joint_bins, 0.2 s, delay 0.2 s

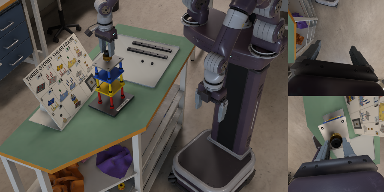R joints 23 41 -4 98 0 44 152, 471 -360 1088, 0 0 -100, 10 -99 0, 41. L joints 4 30 11 102 0 38 -4, 462 213 1075, 0 0 -100, 0 100 0, 94. Torso joints 832. Base. Camera 1354 778 2031, -53 -55 -65, -70 71 -2

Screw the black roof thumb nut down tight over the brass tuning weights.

128 127 130 126 128 129 46 112 128 128 128 128 128 128 128 255 128 128 128 128
